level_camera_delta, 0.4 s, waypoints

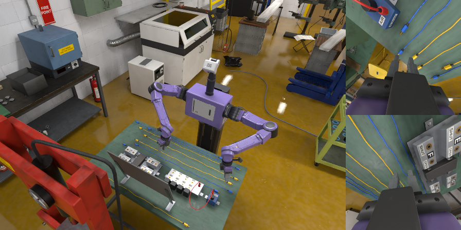R -58 1283 1125, -20 98 -2, -72 -16 -68, 26. L 392 1277 874, 11 96 -24, 5 24 97, 26. Base. Camera 2244, 1 64 77, 100 -2 0

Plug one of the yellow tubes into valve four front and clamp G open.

R390499596534487528500 L527527526500522449500 B500500500
